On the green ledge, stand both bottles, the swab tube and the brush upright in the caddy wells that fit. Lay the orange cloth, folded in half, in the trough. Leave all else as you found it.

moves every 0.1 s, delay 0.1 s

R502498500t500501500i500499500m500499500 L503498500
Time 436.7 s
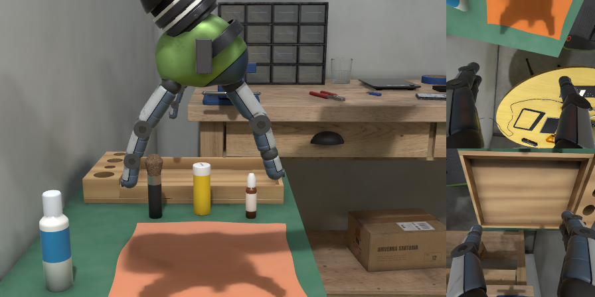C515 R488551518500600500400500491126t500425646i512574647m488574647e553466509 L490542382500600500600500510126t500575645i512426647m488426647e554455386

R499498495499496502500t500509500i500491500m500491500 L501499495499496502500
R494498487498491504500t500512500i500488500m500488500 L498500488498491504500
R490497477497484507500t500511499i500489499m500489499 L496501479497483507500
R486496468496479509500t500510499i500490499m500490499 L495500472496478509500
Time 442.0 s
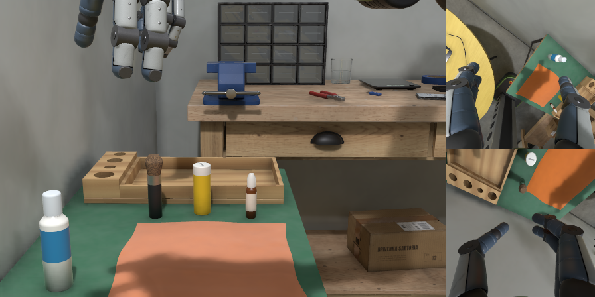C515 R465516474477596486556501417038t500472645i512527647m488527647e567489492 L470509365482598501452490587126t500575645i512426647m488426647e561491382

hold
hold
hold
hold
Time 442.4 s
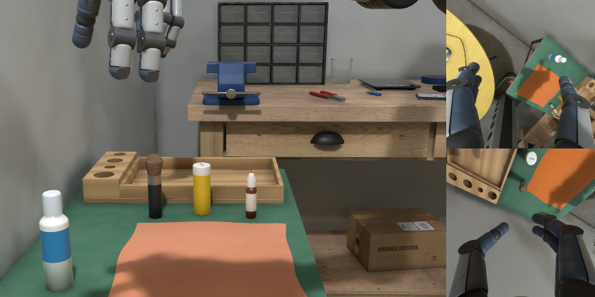C515 R465516474477596486556501417038t500472645i512527647m488527647e567489492 L470509365482598501452490587126t500575645i512426647m488426647e561491382

hold
L500500501
R501503501e499504500 L501503501e499504500
R502509501e499510500 L502509501e500510500
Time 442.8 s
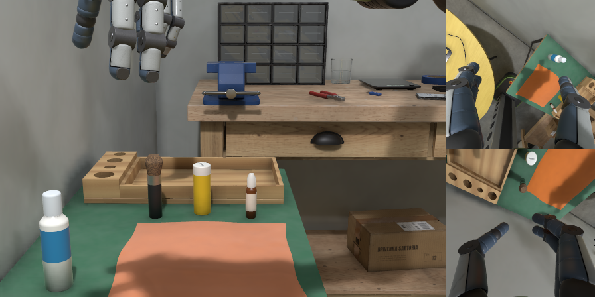C515 R465516474478596486556501417038t500472645i512527647m488527647e566489492 L470509365482598501452490587126t500575645i512426647m488426647e561491382

R502517501e499518500 L502517501e499518500
R502524500e500523500 L502524500e500523500
R501531500e501526500 L501530500e501526501
R501530500e500526500 L501530501e501526500
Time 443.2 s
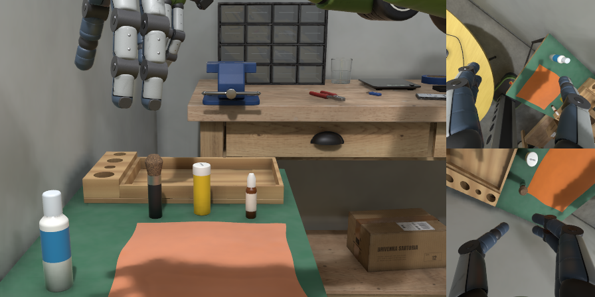C515 R466522474477596486556501417038t500472645i512527647m488527647e567494492 L470516365482598501452490587126t500575645i512426647m488426647e561496383

R501528501e500526500 L501527501e500526500
R501526501e500526500 L501526501e500526500
R501526501e500526500 L502526501e500526500
R501526501e499526500 L502526501e500526500
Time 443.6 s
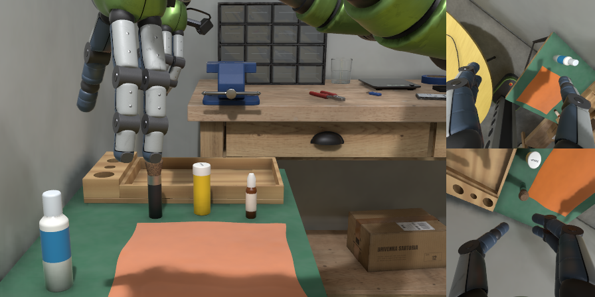C515 R465533474477596486556501417038t500472645i512527647m488527647e567503492 L470526365482598501452490587126t500575645i512426647m488426647e561505383

R501525501e499526500 L501524501e499526500
R501524501e499526500 L501523500e498526499
R501524501e499526500 L501524500e498526499
R501525500e499526500 L501525500e499526500
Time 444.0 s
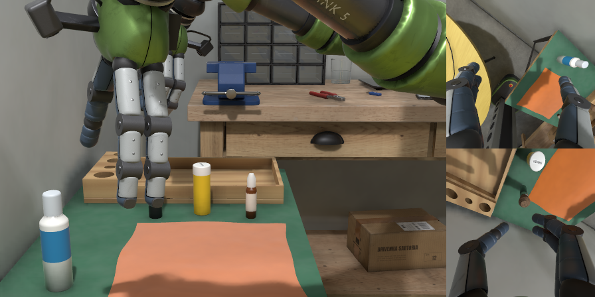C515 R465542474477596486556501417038t500472645i512527647m488527647e567512492 L470535365482598501452490587126t500575645i512426647m488426647e561514383

R501525500e499526500 L501525501e499526500
R501523500e499526500 L501523501e498526499
R501519501e498525499 L501519501e497526499
R501512501e498518499 L501512501e497518499
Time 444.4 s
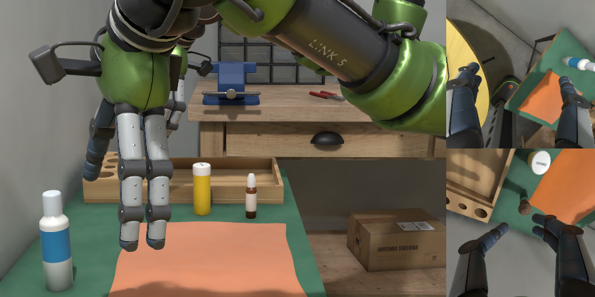C515 R465550474477596486556501417038t500472645i512527647m488527647e567521492 L470544365482598501452490587126t500575645i512426647m488426647e561523383

hold
hold
hold
R502506498
R502512496
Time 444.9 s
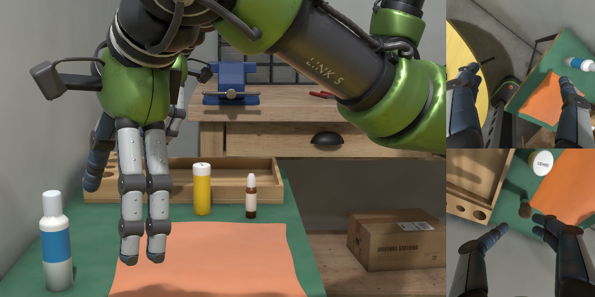C515 R465552474477596486556501417038t500472645i512527647m488527647e566526492 L470546365482598501452490587126t500575645i512426647m488426647e561528382

R502522495
R502528496
R502534498
R501536499
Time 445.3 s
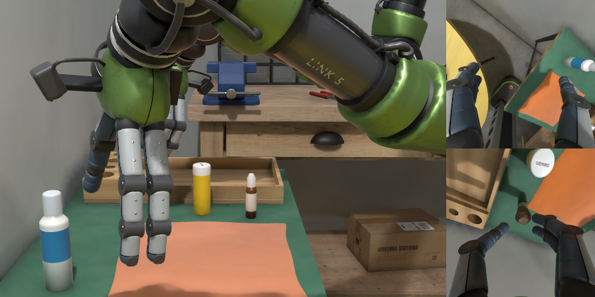C515 R466559473478597487556501417038t500472645i512527647m488527647e568526492 L470546365482598501452490587126t500575645i512426647m488426647e561528382

R501532500
R501525500t500504500i500496500m500496500
R502515501i500495500m500495500
R501508501t500505500i500495500m500495500
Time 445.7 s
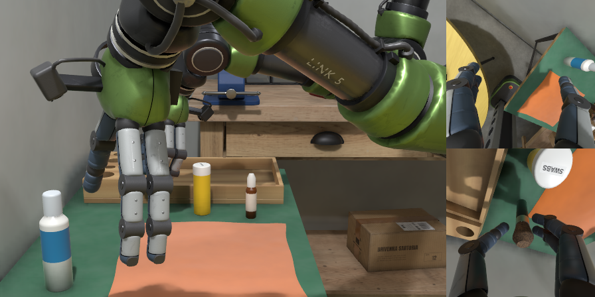C515 R466570472478597487556501417037t500472645i512526647m488526647e570527492 L470546365482598501452490587126t500575645i512426647m488426647e561528382

Rt500505500i500495500m500495500
Rt500504500i500495500m500495500
R501500500t500504500i500495500m500495500
Rt500504500i500495500m500495500
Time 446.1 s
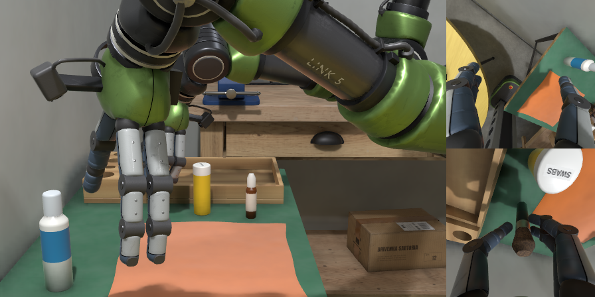C515 R466572472477596486556501417024t500479645i512520647m488520647e570527492 L470546365482598501452490587126t500575645i512426647m488426647e561528382

Rt500504500i500495500m500495500
Rt500502500i500495500m500495500
Ri500498499m500498499
Rt500506498i500496498m500496498
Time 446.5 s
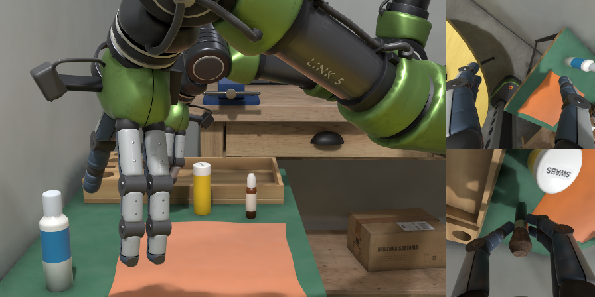C515 R466572472477596486556501417018t500481646i512515647m488516647e570527492 L470546365482598501452490587126t500575645i512426647m488426647e561528382

R501495501t500510496i500494497m500494497
R501488502t500510496m500493497
R499477506i500493498m500492498
R496467514m500492497
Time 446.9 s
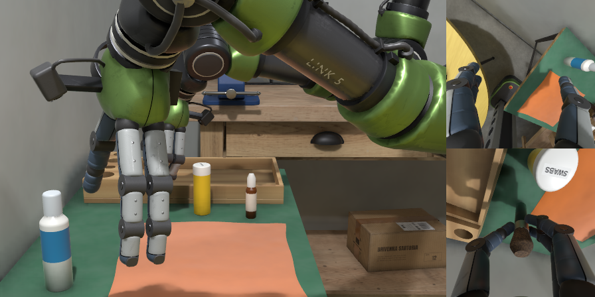C515 R466570472477596486556501417016t500483645i512515646m488516646e570527492 L470546365482598501452490587126t500575645i512426647m488426647e561528382

R489464527
R483467542
R477476555500500499500
R474486563501500499500
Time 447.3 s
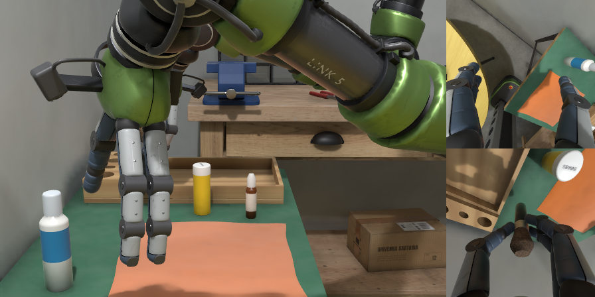C515 R461559482478596486556501417015t500483645i512515647m488515646e567526493 L470546365482598501452490587126t500575645i512426647m488426647e561528382

R473493566
R473497567
R473497567501500500500
R473497568
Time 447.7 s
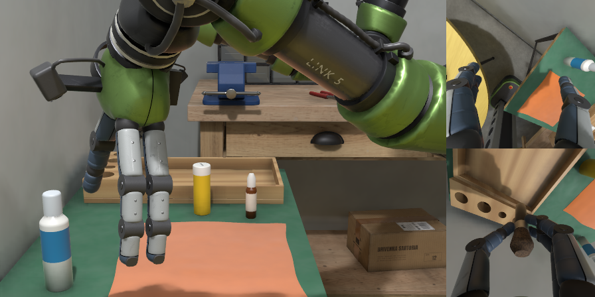C515 R452557505479597487556501417015t500483645i512515647m488515646e559523498 L470546365482598501452490587126t500575645i512426647m488426647e561528382

R474498565501500499500
R476500560 L501499500
R480501549501500500500
R486501536
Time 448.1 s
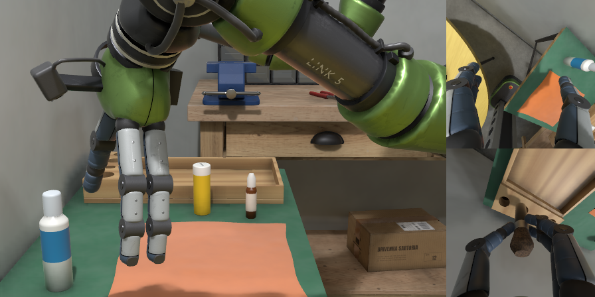C515 R442557526480597487556500417015t500483645i512515647m488515646e549519506 L470546365482598501452490587126t500575645i512426647m488426647e561528382

R492501521
R497502510
R500503503
R501502501
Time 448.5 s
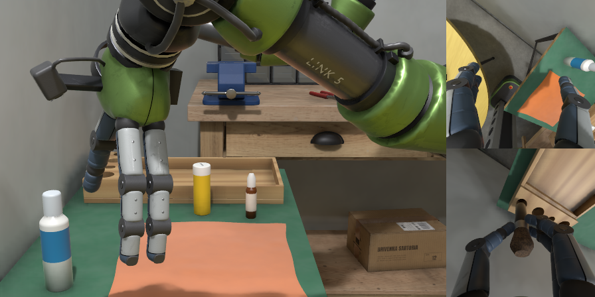C515 R439557534480597488556501417015t500483645i512515647m488515646e544516509 L470546365482598501452490587126t500575645i512426647m488426647e561528382

hold
hold
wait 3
R501499499
hold
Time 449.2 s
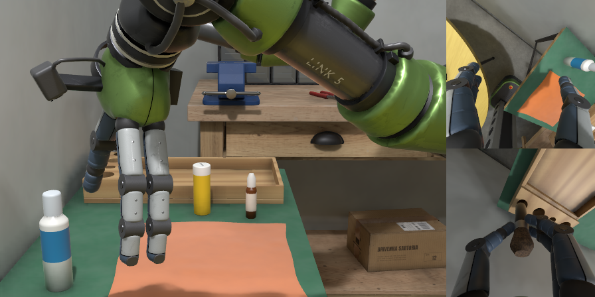C515 R439558534480597488556502417015t500483645i512515647m488515646e545516509 L470546365482598501452490587126t500575645i512426647m488426647e561528382

hold
Ri500492497
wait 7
R502500500499500500500
R503501499
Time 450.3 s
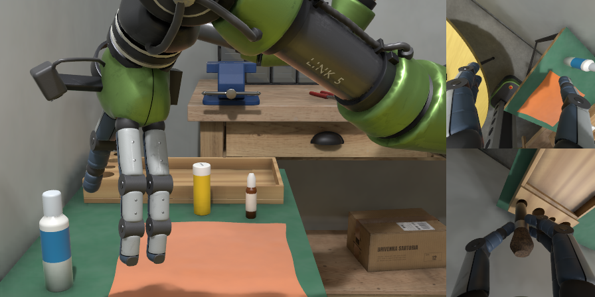C515 R439558534480597488556501417015t500483645i512515647m488515646e545516509 L470546365482598501452490587126t500575645i512426647m488426647e561528382

R503502499
R502502499499500501500
R502502500
R502503500
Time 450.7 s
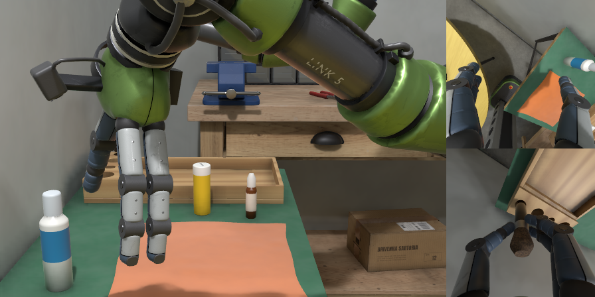C515 R439559533479597487556501417015t500483645i512515647m488515646e545516509 L470546365482598501452490587126t500575645i512426647m488426647e561528382

R501505500500500500500
R501509500
R501513500
R501517500
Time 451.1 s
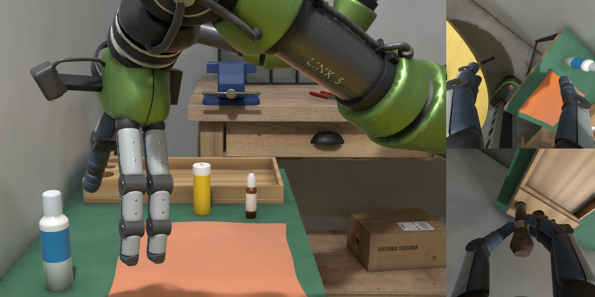C515 R440561533479597487556501417015t500483645i512515647m488515646e545517509 L470546365482598501452490587126t500575645i512426647m488426647e561528382

R501518500
R501517500
R501513501
R501509500
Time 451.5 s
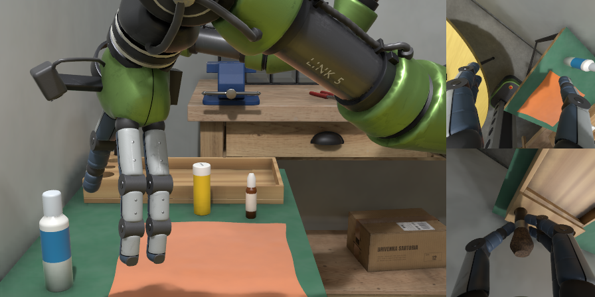C515 R439567533479597487556500417015t500483645i512515647m488515646e546517509 L470546365482598501452490587126t500575645i512426647m488426647e561528382

hold
R501501500
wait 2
R501500500t500504499i500496499m500496499
R501501500t500501500i500499500m500499500
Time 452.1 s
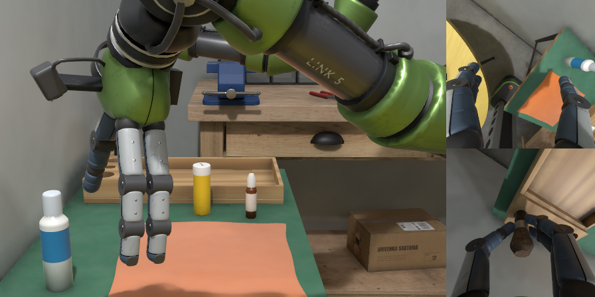C515 R439569533479597487556501417015t500483645i512515647m488515646e546517509 L470546365482598501452490587126t500575645i512426647m488426647e561528382

Rt500499500i500502500m500502500
Rt500497500i500503500m500503500
Rt500496500i500504500m500504500
Rt500492500i500510500m500509500
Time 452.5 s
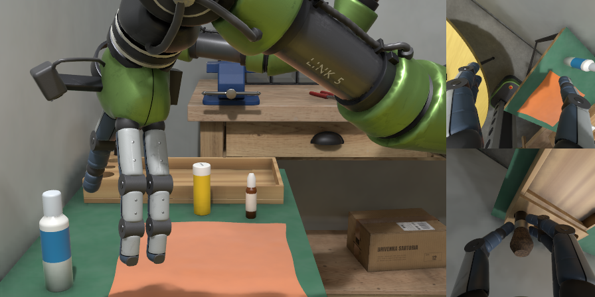C515 R439570533479597487556501417021t500480645i512517647m488518647e546517509 L470546365482598501452490587126t500575645i512426647m488426647e561528382

hold
hold
R501492500
R501483500
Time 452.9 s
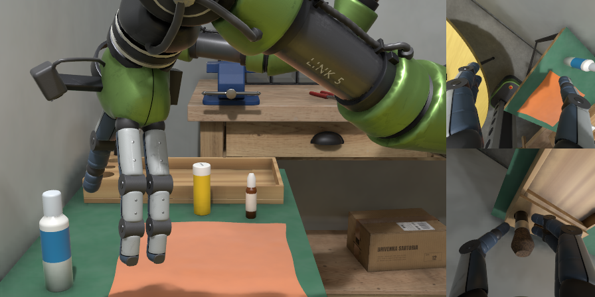C515 R439570533479597487556501417036t500473645i512526647m488526647e546517509 L470546365482598501452490587126t500575645i512426647m488426647e561528382

R502467500
R502455499
R506447494
R511447487500499500500t500499501m500501500
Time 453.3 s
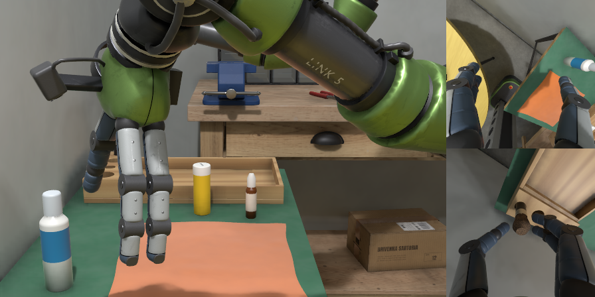C515 R440558533479597487556501417037t500473645i512527647m488526647e546517509 L470546365482598501452490587126t500575645i512426647m488426647e561528382

R520457477500496500500
R528471468499494500500t500499500
R536488458499491499500
R541502451499490499500
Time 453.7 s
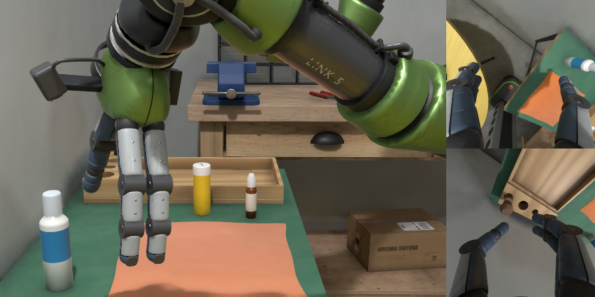C515 R446545525479597486560501420038t500472646i512527647m488527647e548519507 L470546365482598501452490587126t500575645i512426647m488426647e561528382

R544511447500490499500
R544515446499490500500
R544516446499490500500
R544517447499490500500
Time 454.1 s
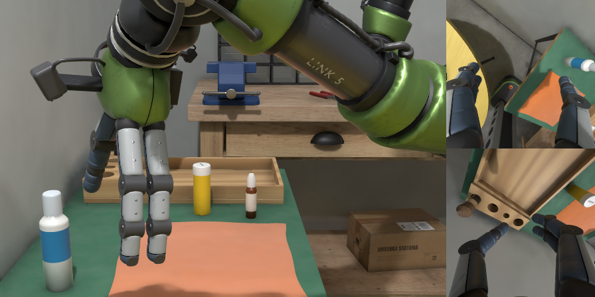C515 R461548507481597483569501428038t500472645i512527647m488527647e562525501 L470546365482598501452490587126t500575645i512426647m488426647e561528382

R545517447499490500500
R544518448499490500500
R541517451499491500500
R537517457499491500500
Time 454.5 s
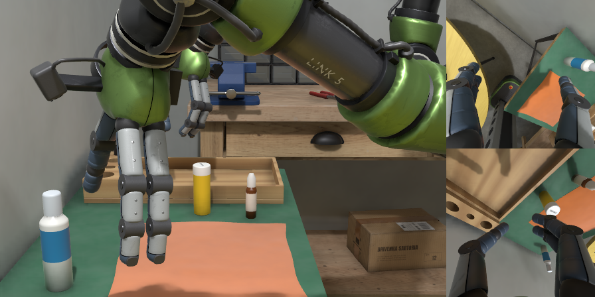C515 R476554488483597481577501436038t500472645i512527647m488527647e578529498 L470546365482598501452490587126t500575645i512426647m488426647e561528382

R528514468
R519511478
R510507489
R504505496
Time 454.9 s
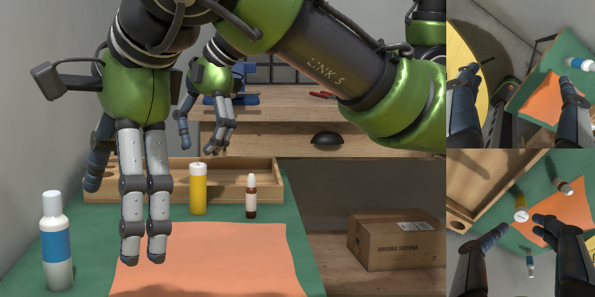C515 R485559477484597479581501441038t500472645i512527647m488527647e588530499 L470546365482598501452490587126t500575645i512426647m488426647e560528382

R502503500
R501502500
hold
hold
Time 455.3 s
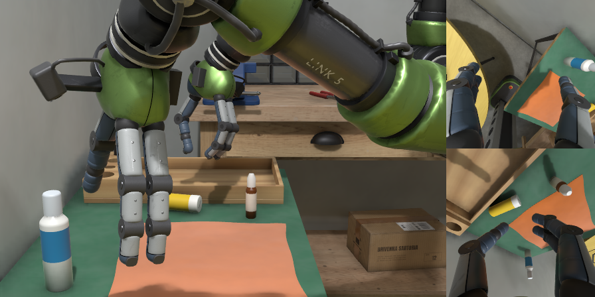C515 R486560476485597479581500441038t500472645i512527647m488527647e589530499 L470546365482598501452490587126t500575645i512426647m488426647e560528382

hold
R499499496496503501500
R497499492492507501500
R495498487488510502500
R494497485485513503500
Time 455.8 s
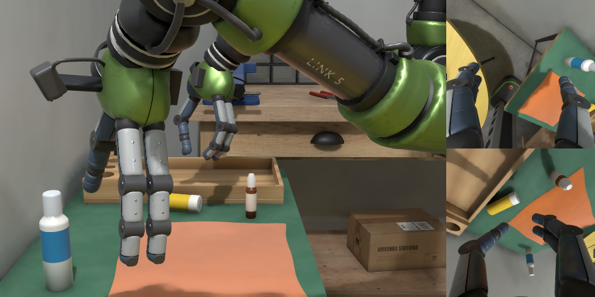C515 R485560475483595475578497438038t500472645i512527647m488527647e589530499 L470546365482598501452490587126t500575645i512426647m488426647e560528382

R492496482483515504500
R491495481481517504500
R489494481479518504500
R488492481477520503500
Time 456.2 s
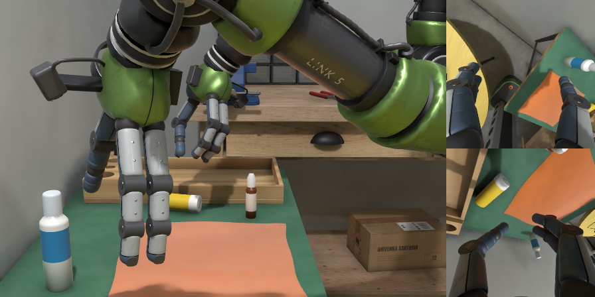C515 R481559468473587460566487426038t500472645i512527647m488527647e589530499 L470546365482598501452490587126t500575645i512426647m488426647e560528382

R487491482476522503500
R486489482474524503500
R485488484473525502500
R484486486472526502500
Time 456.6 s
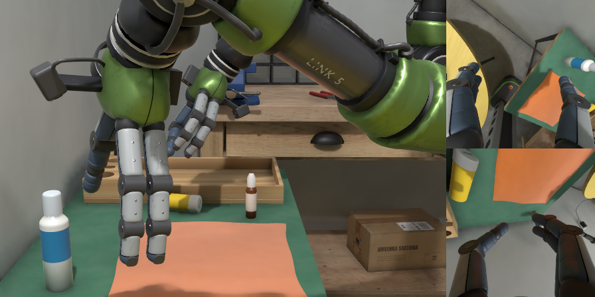C515 R476555461457572446546465418038t500472645i512527647m488527647e589530499 L470546365482598501452490587126t500575645i512426647m488426647e560528382

R483485490471528501500
R482485493470529501500
R482486497469530500500
R483487500469531500500
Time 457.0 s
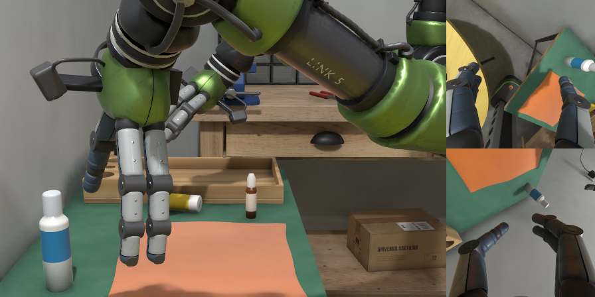C515 R469550457437552442519438424038t500472645i512527647m488527647e589530499 L470546365482598501452490587126t500575645i512426647m488426647e560528382

R484488504468532499500
R485490507468533498500
R487492511468533497500
R489495514468533496500
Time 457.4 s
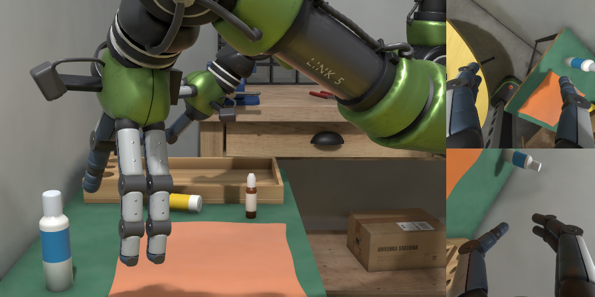C515 R463546458417533454493413451038t500472645i512527647m488527647e589530499 L470546365482598501452490587126t500575645i512426647m488426647e560528382

R491499517468534495500
R494502518468534494500
R497506519468534493500
R500508520469534492500
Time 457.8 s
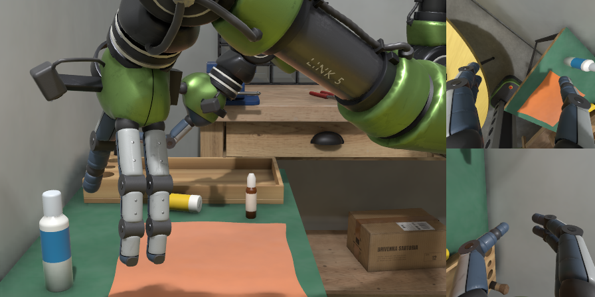C515 R459545464405525480476403493038t500472645i512527647m488527647e589530499 L470546365482598501452490587126t500575645i512426647m488426647e560528382

R503512520469534491500
R506514519470534491500
R509517517471533491500
R511519515472532490500
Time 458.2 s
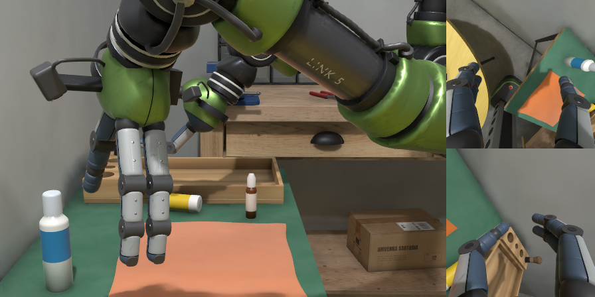C515 R460550472406533508472412539038t500472645i512527647m488527647e589530499 L470546365482598501452490587126t500575645i512426647m488426647e560528382

R514521512473531489500
R516522510474530489500
R518522507476529489500
R519521505477528489500
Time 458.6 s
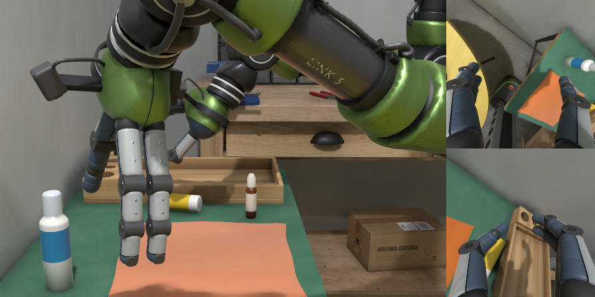C515 R465558476418550528483433572038t500472645i512527647m488527647e589530499 L470546365482598501452490587126t500575645i512426647m488426647e560528382

R519520502478527489500
R519519500479525489500
R519518498481523489500
R519516496483522490500
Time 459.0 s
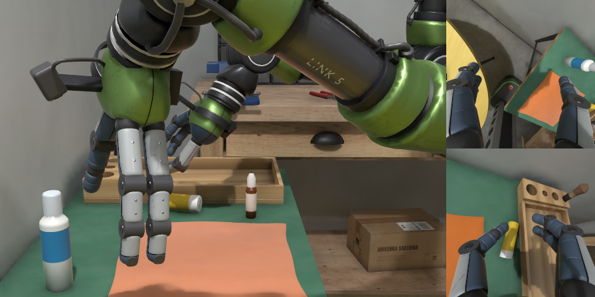C515 R471565477437569536502456590038t500472645i512527647m488527647e589530499 L470546365482598501452490587126t500575645i512426647m488426647e560528382

R518514495484520491500
R516512495486518492500
R514508495488515493500
R512505495490512494500
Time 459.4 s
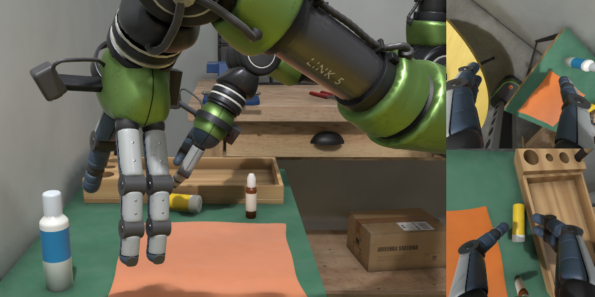C515 R477571475453581535520471594038t500472645i512527647m488527647e589530499 L470546365482598501452490587126t500575645i512426647m488426647e560528382

R509503497493508496500
R505503499
hold
R501502500
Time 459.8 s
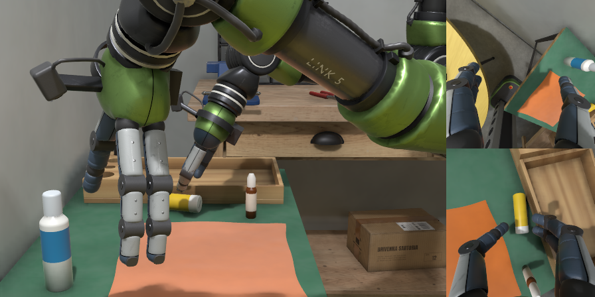C515 R480572474460586532527477594038t500472645i512527647m488527647e589530499 L470546365482598501452490587126t500575645i512426647m488426647e560528382

hold
hold
hold
R502505502
R502511503500499500500
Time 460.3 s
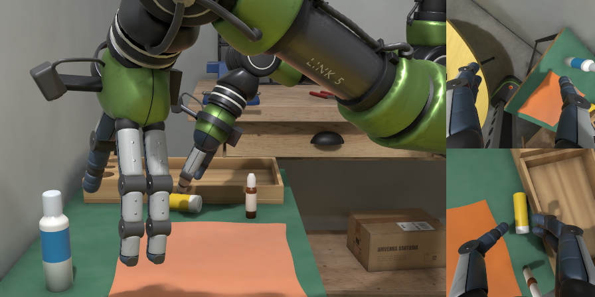C515 R480573474460586532527477594038t500472645i512527647m488527647e589530499 L470546365482598501452490587126t500575645i512426647m488426647e560528382

R503516504
R503518504
R503518504
R502518504
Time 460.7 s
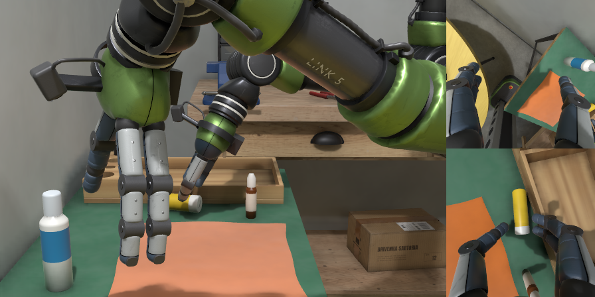C515 R481577475460586532527477594038t500472645i512527647m488527647e590530499 L470546365482598501452490587126t500575645i512426647m488426647e560528382

R502516504
R502514504
R502509503
hold
